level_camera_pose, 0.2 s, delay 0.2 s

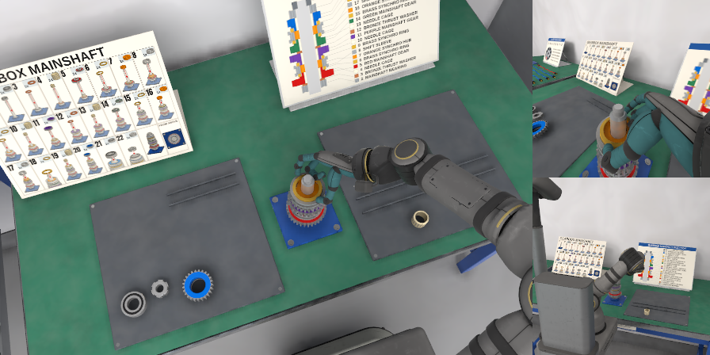R 39 828 357, -57 73 -38, -55 0 83, 39, tips 13 4 96, 13 75 98, 5 37 60. Base. Camera 983, -5 91 42, 100 5 0
R510707339443573462445500583039t500500500i500500500m500500500 B500500500

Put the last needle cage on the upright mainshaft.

R527703344443573464447500585031t500505494i500493494m500500502
